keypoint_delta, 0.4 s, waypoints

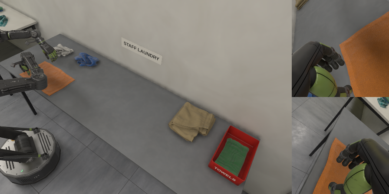R -881 1084 1199, -1 100 0, -79 -1 61, 43, tips 15 18 124, 21 76 125, 4 76 125, -13 76 122, -27 79 109. L -753 1083 1376, 1 100 1, -83 1 55, 43, tips 15 -18 124, 21 -76 125, 4 -76 125, -13 -76 122, -28 -79 109. Base. Camera 1235, 4 74 67, 100 -6 0

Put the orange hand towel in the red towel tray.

R500500499504500498497499503t500500500i500500500m500500500r500500500l500500500 L500500499501499501501500501t500500500i500500500m500500500r500501500l500500500 B473533505
